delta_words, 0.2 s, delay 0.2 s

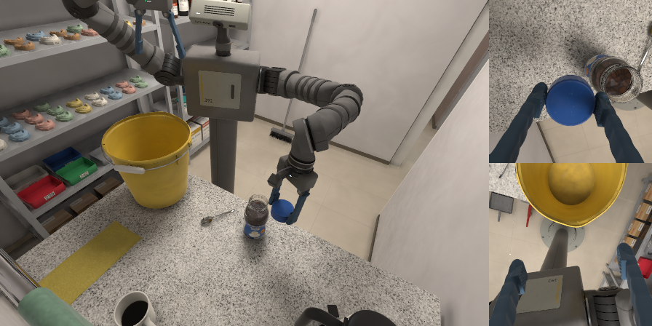R -249 265 807, 0 100 0, -100 0 10, 124. L 144 552 434, -9 99 -6, -55 0 84, 64. Camera 746, 4 66 75, 100 -6 0

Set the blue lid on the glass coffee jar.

R right 0 L left 4 up 14 away 6 tipaway 0 close 9
